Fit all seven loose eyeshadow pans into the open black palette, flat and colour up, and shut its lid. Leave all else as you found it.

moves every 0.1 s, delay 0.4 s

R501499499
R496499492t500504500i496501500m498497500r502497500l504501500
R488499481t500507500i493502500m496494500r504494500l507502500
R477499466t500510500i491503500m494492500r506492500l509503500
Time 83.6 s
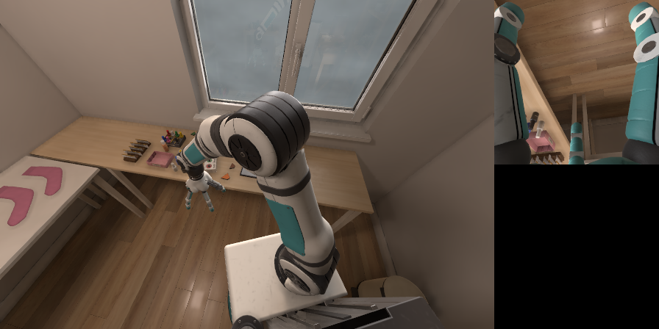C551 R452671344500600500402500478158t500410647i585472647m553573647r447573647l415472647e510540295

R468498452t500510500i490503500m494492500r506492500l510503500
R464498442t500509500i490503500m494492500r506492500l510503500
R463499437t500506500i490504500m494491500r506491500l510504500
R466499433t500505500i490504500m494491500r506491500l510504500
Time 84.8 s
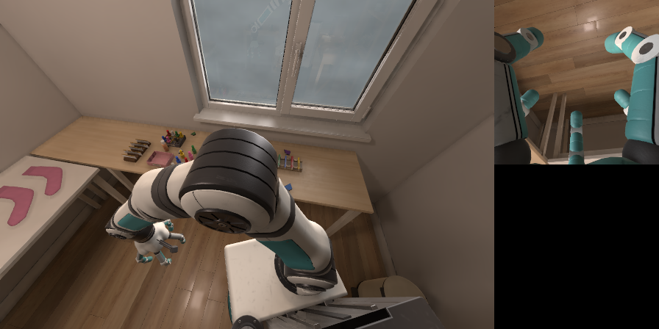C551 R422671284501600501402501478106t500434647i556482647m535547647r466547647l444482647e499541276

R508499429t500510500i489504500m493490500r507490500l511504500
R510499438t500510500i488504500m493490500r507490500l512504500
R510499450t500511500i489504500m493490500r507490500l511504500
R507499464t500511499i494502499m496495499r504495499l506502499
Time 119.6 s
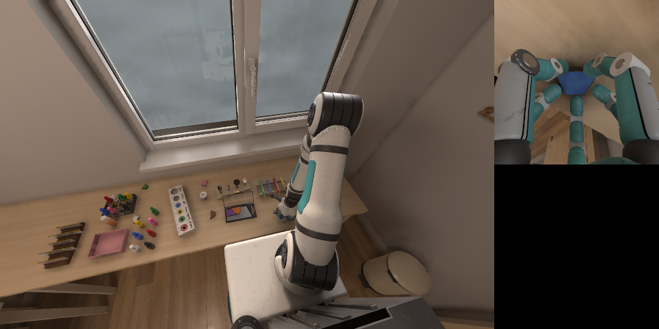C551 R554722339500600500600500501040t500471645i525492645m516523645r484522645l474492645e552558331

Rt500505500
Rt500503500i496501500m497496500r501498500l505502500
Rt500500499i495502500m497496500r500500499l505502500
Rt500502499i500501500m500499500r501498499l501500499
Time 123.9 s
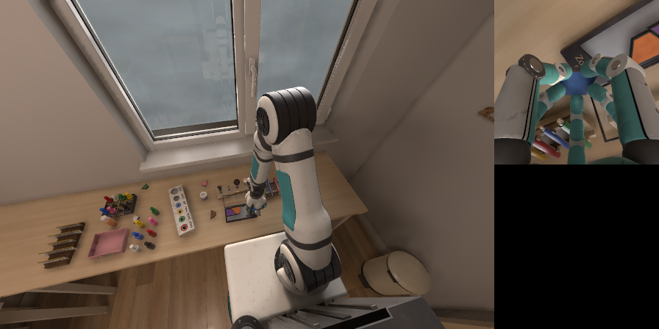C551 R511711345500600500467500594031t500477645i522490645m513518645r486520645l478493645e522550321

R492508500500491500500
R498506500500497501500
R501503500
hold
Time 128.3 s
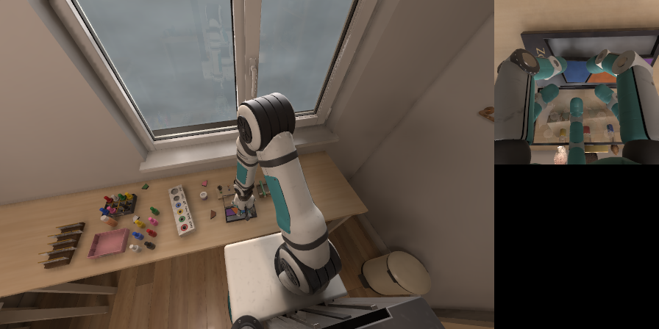C551 R498714347499600507428494570048t500468647i530490647m519526647r481526647l470490647e512553320

R463471506498535502500t500504498i495501498m496495498r503496498l505502498
R453483508497540502500t500499501i501500501m501501501r500501501l498499501
R449493508498543502500
R448498508498544502500t500497502
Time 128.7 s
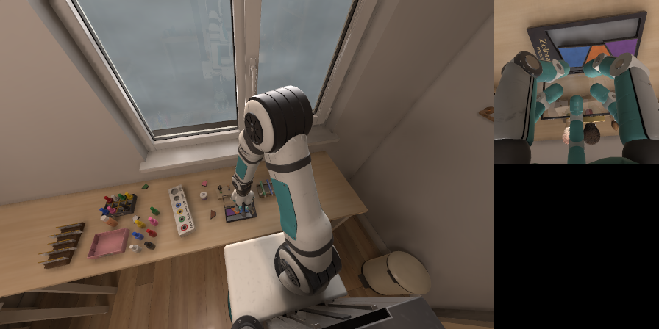C551 R496701347499600507439494579035t500474646i525492645m515520645r485521645l476492645e516544309

R448498508498543502500r499501501
R450498508498540502500
R453498507498536501500
R461498506499529501500
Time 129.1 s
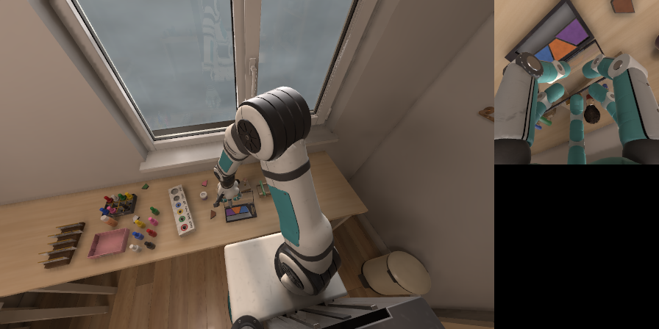C551 R477693350500600504491496600035t500474646i525492646m515520646r485521646l476492646e511544305

R469498505500521501500
R479498503500513501500
R487499502500507501500
R494499501500503501500
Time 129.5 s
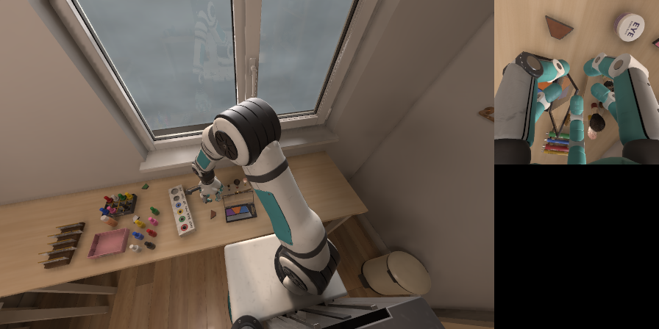C551 R455692353500600501548499588038t500473647i526492646m516522647r484522647l474491647e501550308

hold
R501499499500500500500
hold
hold
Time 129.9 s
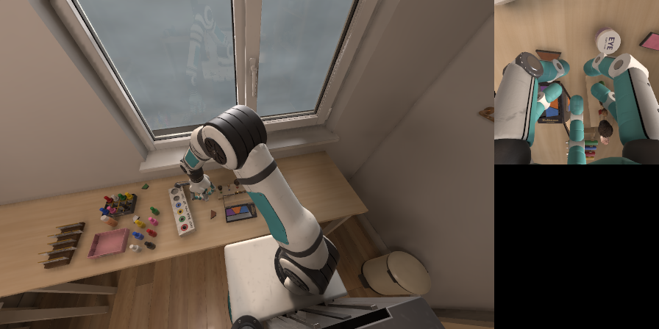C551 R445692355500600501566500575038t500473647i526492646m516522647r484522647l474491647e497554309

hold
B500504500
B500511500
B500520500
B500529500
B501536500
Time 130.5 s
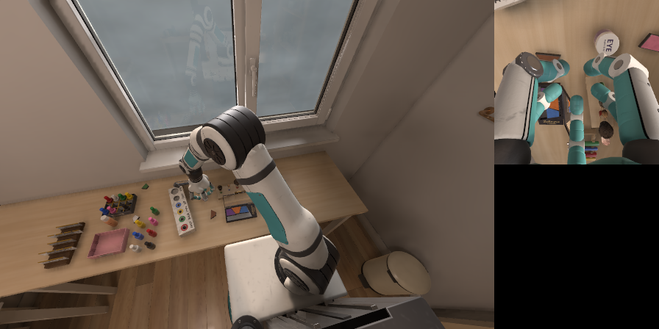C551 R444692355500600500567500574038t500473647i526492646m516522647r484522647l474491647e496554309

B501542500
B501548500
B500553500
B500557500
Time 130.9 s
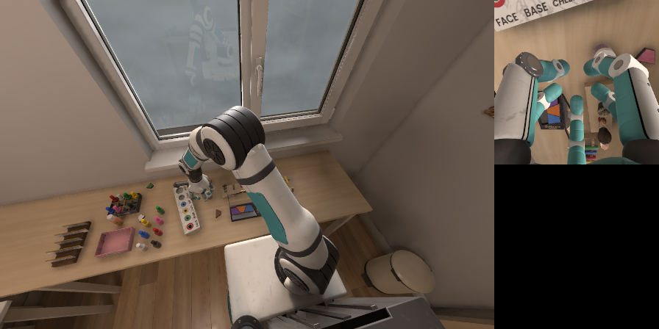C551 R444692355500600500567500574038t500473647i526492646m516522647r484522647l474491647e497554309

B501560500
B501562500
B501562500
B500561500
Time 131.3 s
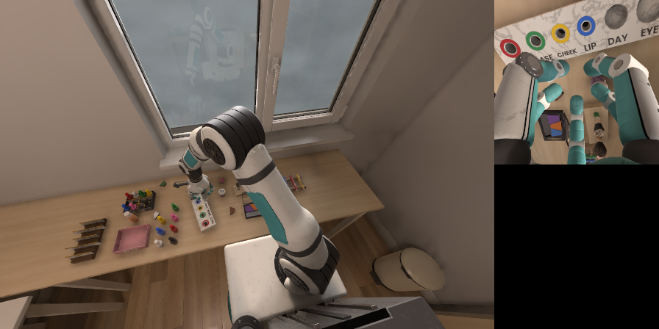C551 R444692355500600500567500574038t500473647i526492646m516522647r484522647l474491647e499554309

B500560501
B501558501
B501554500
B501548500
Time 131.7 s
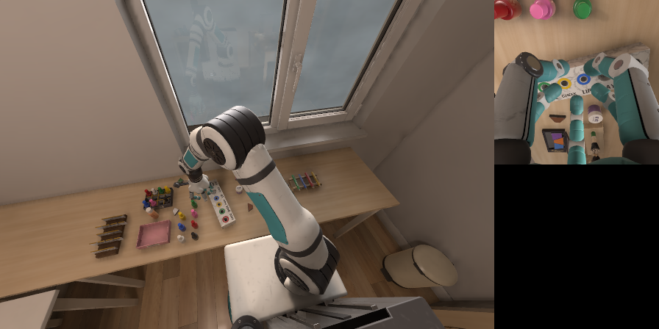C551 R444692355500600500567500574038t500473647i526492646m516522647r484522647l474491647e500554309

B500542500
B500536500
B500529500
B501521500
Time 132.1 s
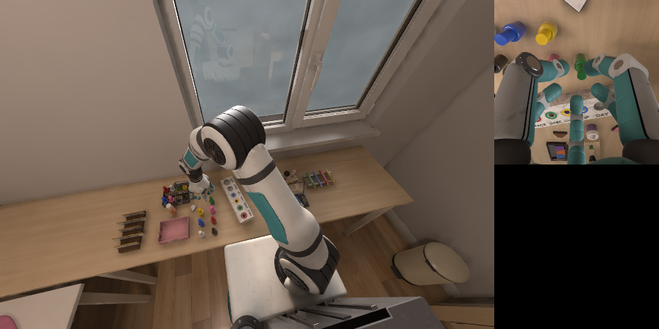C551 R445692355500600500567500574038t500473647i526492646m516522647r484522647l474491647e499554309

B501513500
hold
hold
R501501499 B500500500
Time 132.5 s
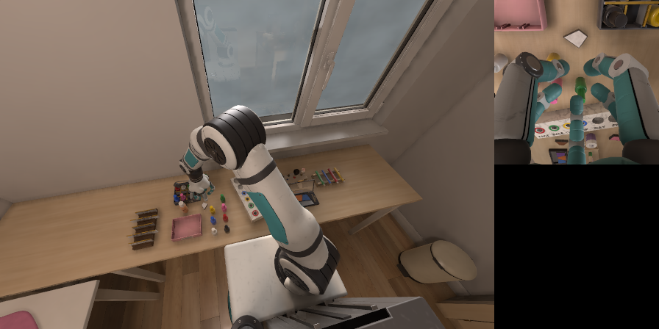C551 R445692355500600500567500574038t500473647i526492646m516522647r484522647l474491647e498554309

R500516499
R498532499
R498542499
R499543499
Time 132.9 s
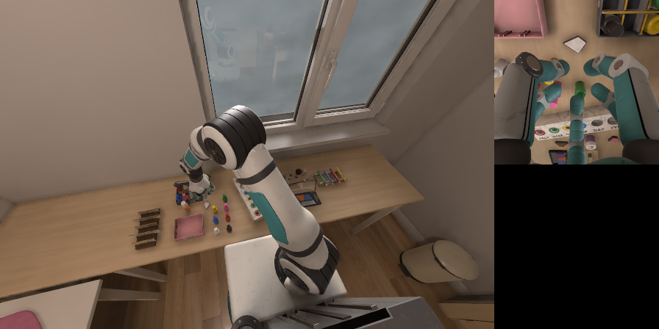C551 R445692355500600500567500574038t500473647i526492646m516522647r484522647l474491647e496554309

R500535498
R500523499
R500510499
hold
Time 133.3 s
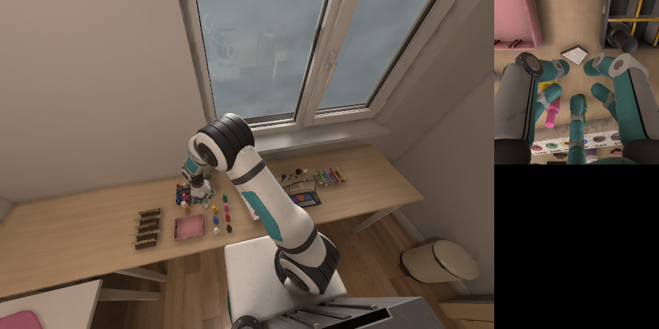C551 R444706355501600500567500574038t500473647i526492646m516522647r484522647l474491647e491561313

R501499499
hold
R501500500t500502500i499500500m499499500r501499500l502501500
R501507500t500503499i497501499m497497499r502497499l504502499
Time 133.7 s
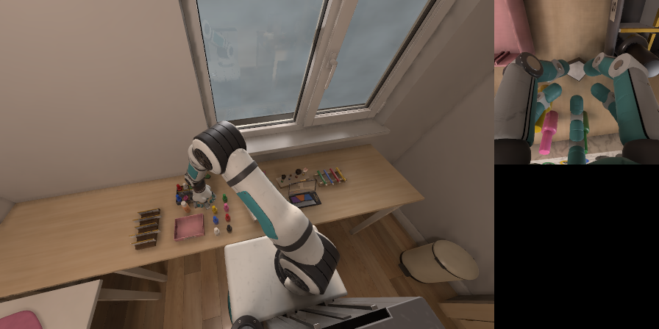C551 R443715355500600500567500574038t500473647i526492646m516522647r484522647l474491647e487568316

R501515500t500507497i492503496m494493496r505493496l509503496
R501517499t500501500i499500500m499499500r500499500l501500500
R501512499500500501500t500499501m502502501r499501501
R501506499m503503502l496499502
hold
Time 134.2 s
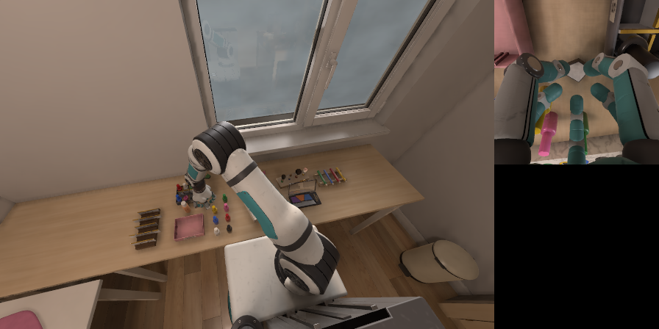C551 R443716355500600500567500574036t500474647i525492646m515521647r485521646l475492647e486569317

Rt500499500
Rt500502500i499500500m499499500r501499500l501500500
Rt500505500i496501500m497496500r503497500l504501500
Rr503496500
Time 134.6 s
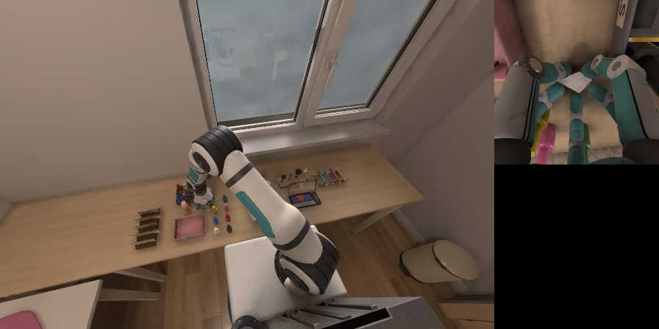C551 R443722355500600500567500574033t500475647i523492646m514520646r485520646l477492646e485573319

Rt500505500i496502500m497496500r503496500l505501500
Rt500501500i500501500m499499500r500499500l501500500
Rt500504497i495502497m497496497r503496497l505502497
Rt500508496i490503495m494492495r506492495l510503495
Rt500509495i489503494m493490494r507491494l511503494
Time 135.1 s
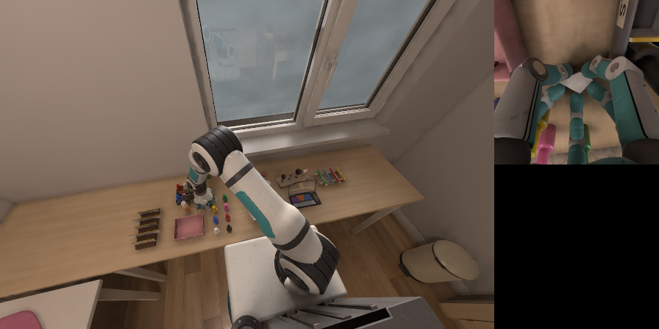C551 R443722355499600500567500574028t500479647i522493647m513518647r487518647l478493647e485573319

Rt500505498i493502498m496494497r504496498l506500498
Rr504497498l506500498
Rt500502499i494502497m497495497r505496497l507500497
Rt500503498i493503496m496494496r506495496l508501496
Rt500504498i492503496m496493496r506494496l509501495
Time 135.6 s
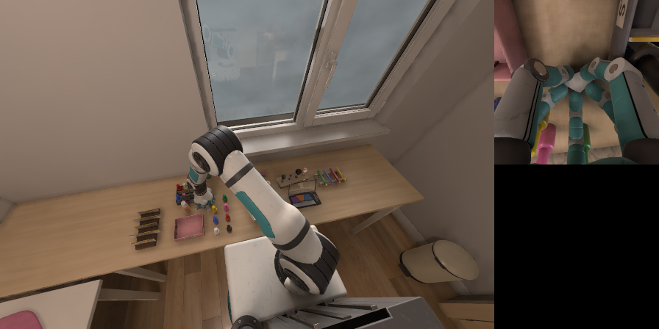C551 R443722355499600500567500574020t500482645i518494645m510515645r488515645l481495645e485573319

R501500499
hold
R501499499
hold
R502498499
R502497499
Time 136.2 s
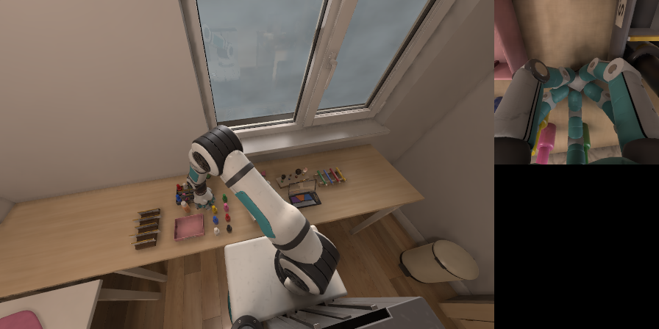C551 R443722355499600500567500574019t500483645i518493645m510514645r488513645l481496645e485573319

R501495500
R501493500
R501494499
R501497499
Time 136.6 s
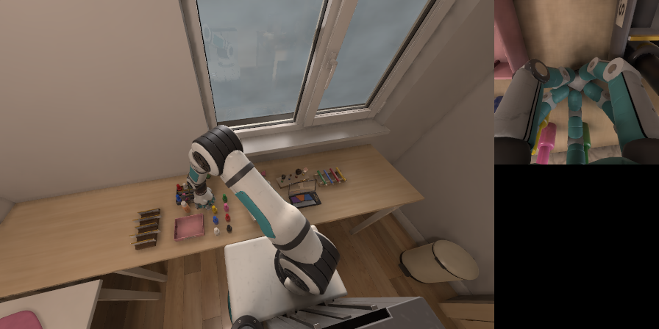C551 R443721355499600500567500574018t500483645i519493646m510514645r488512645l482497645e485573318

hold
hold
R501487499
R501472499500499500500
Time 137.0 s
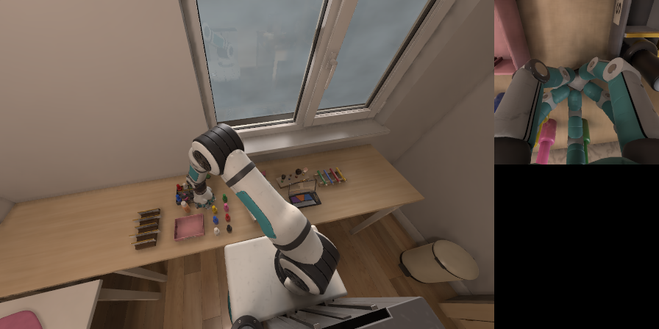C551 R443719355499600500567500574018t500483645i519492646m510514645r488512644l482497644e486571318

R503456499500494500500
R509447499500489500500
R526450500500483500500
R544461500500479500500
R558478500500477500500
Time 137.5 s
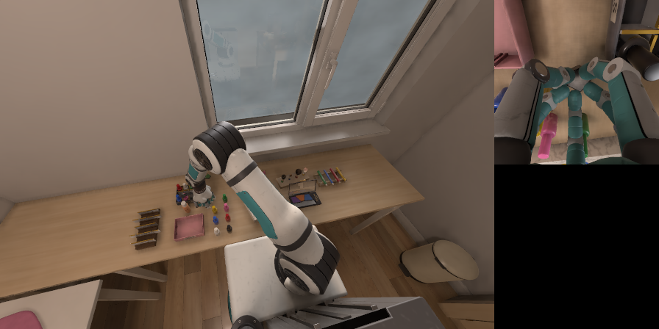C551 R443714355499600500566500575018t500483645i519492646m510514645r488512644l482497644e488567316

R564492500500475499500
R567499499500473499500
R567500499500472499500
R567500499500471499500
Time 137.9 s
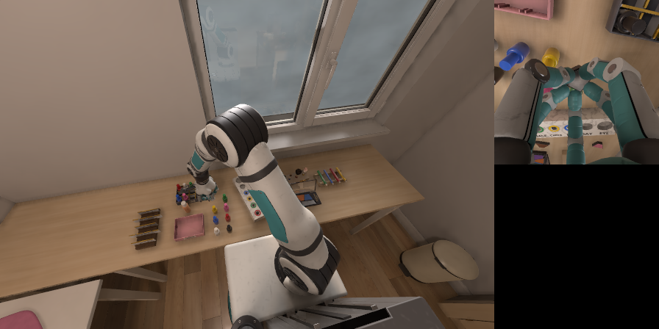C551 R453695355499600500548500588018t500483645i519492646m510514645r488512644l482497644e500552310

R566500500500470499500
R566499500500469499500
R567499500500469500500
R567500499500469500500
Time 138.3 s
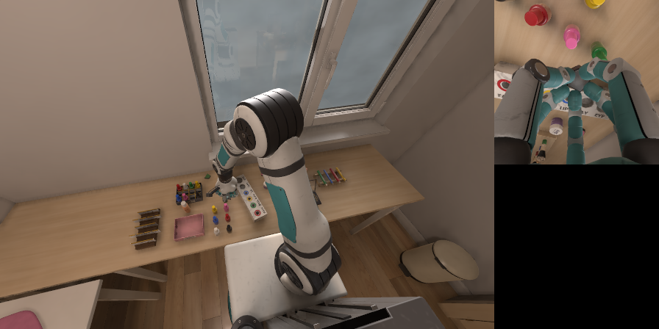C551 R480693355499600500511500599018t500483645i519492646m510514645r488512644l482497644e513545309

R567500500501470499500
R567500500501470499500
R567499500501470499500
R567500500500471499500
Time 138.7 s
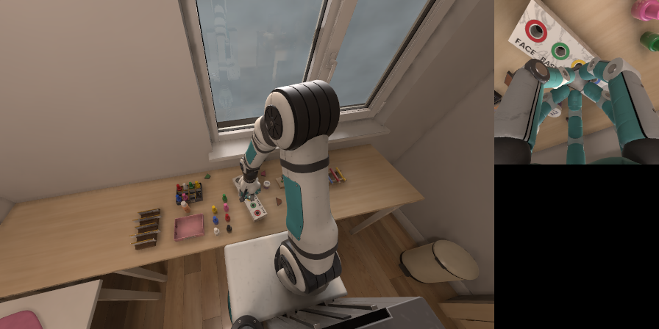C551 R508693355499600500467500594018t500483645i519492646m510514645r488512644l482497644e526541309

R567500500500473499500
R567503500500474499500
R564508500501475498500
R553523500501478498500
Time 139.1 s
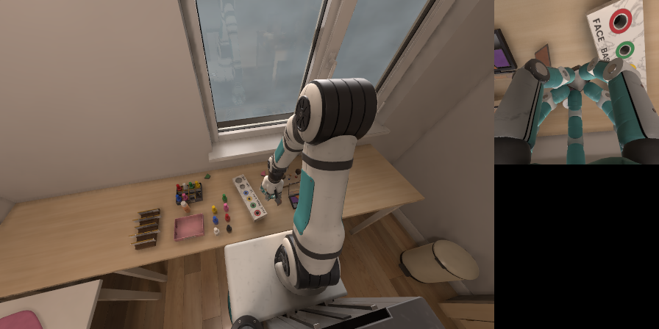C551 R536693355499600500430499571018t500483645i519492646m510514645r488512644l482497644e539540309

R539538500500481499500
R522542501500487499500
R509537501500493499500
R501527500
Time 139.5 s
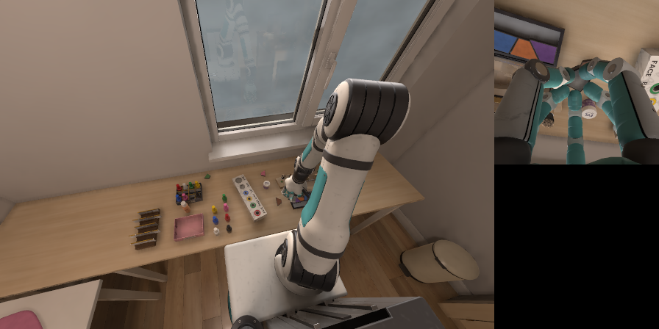C551 R563695355499600500408499539018t500483645i519492646m510514645r488512644l482497644e552541310

R500518500
R500509499
hold
hold
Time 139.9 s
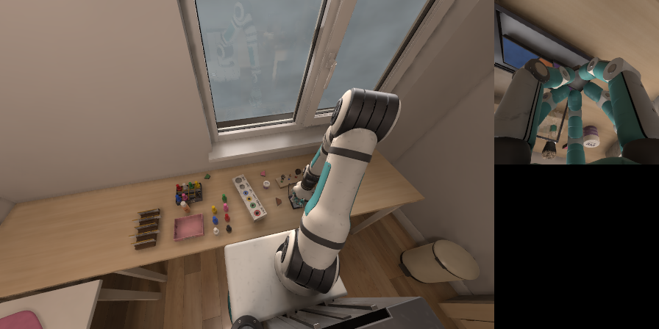C551 R574711355499600500402499520018t500483645i519492646m510514645r488512644l482497644e562552323

hold
R499502500499500499500
R498505500499500498500
R499506500499500498500
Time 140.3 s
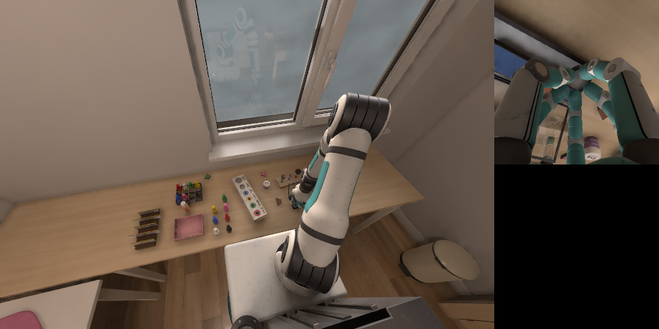C551 R574716355500600500402500520018t500483645i519492646m510514645r488512644l482497644e563556327

R500504500
R500502500
R499501500
R499500501
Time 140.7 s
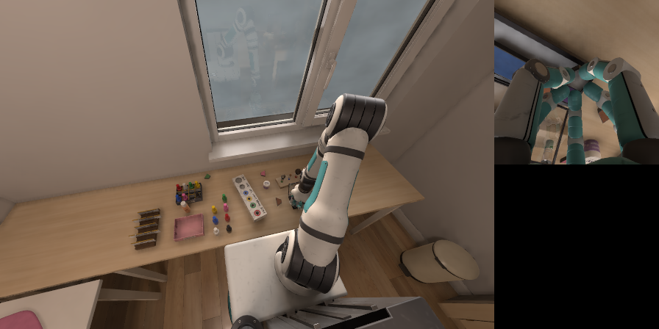C551 R573717355501600499402502520018t500483645i519492646m510514645r488512644l482497644e563557328

R500499501
R500499501
R500499501
hold
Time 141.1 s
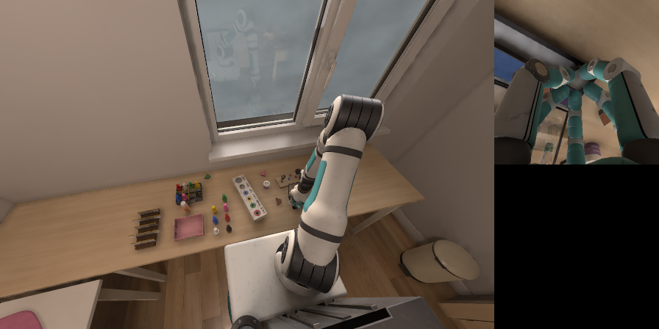C551 R573718356502600498402502520018t500483645i519492646m510514645r488512644l482497644e562558329

R500500500
R500501500
R500502499
R500502499
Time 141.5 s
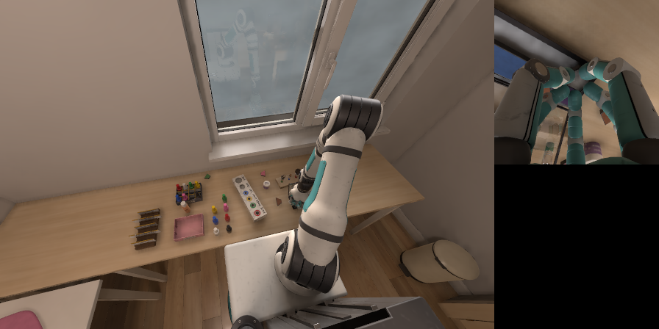C551 R573718357502600498402502520018t500483645i519492646m510514645r488512644l482497644e562558330

R500502499
R498501499
R497500499
R497499499
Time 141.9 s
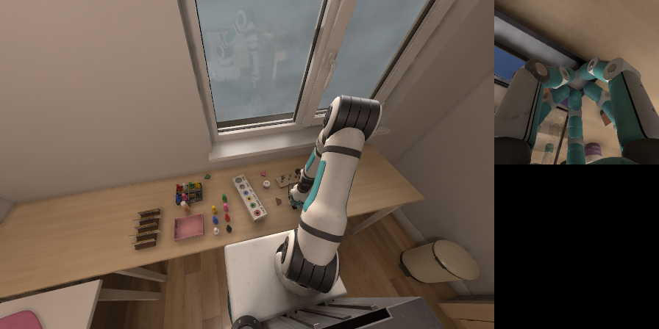C551 R573719357502600498402502520018t500483645i519492646m510514645r488512644l482497644e562559330

hold
hold
hold
Rt500503498i493504496m496495497r505498497l507499497
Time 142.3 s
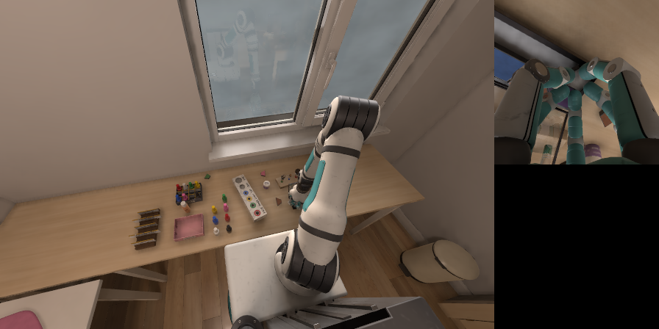C551 R572720357502600498402502520018t500483645i519492646m510514645r489512644l482497644e562559331

Rt500499500i498503498m500500499r501502500l502498500
Rt500494501i503501500m503505501r498507501l496496501
Rt500492502i505500501m505506502r496508503l494495502
Rm505506502r496507502l493496502
hold
R500498499t500498500r497504501l496499501
